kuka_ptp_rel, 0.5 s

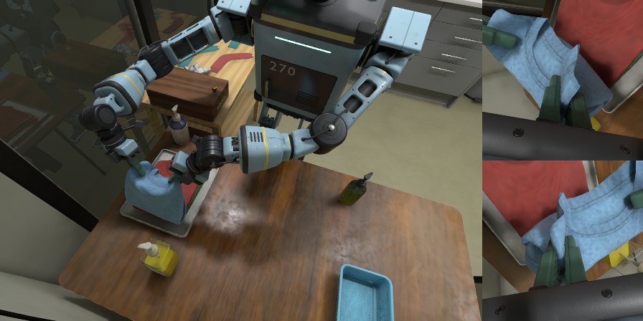R joints 75 44 -51 65 87 -84 -165, 589 -340 187, 10 43 -90, 3 90 43, 7. L joints 87 -12 -82 50 71 -47 -101, 570 -220 189, 29 -58 -76, -22 74 -64, 7. Torso joints 482. Base. Camera 836 118 871, -53 -22 -82, -43 90 4

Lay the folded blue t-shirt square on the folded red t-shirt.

R: PTP_REL {A1 -4.33, A2 2.25, A3 -0.57, A4 3.49, A5 0.62, A6 0.01, A7 2.78}
R: GRIP(4.2)
L: PTP_REL {A1 -3.75, A2 0.83, A3 -1.16, A4 2.30, A5 0.98, A6 1.08, A7 -0.35}
L: GRIP(4.3)
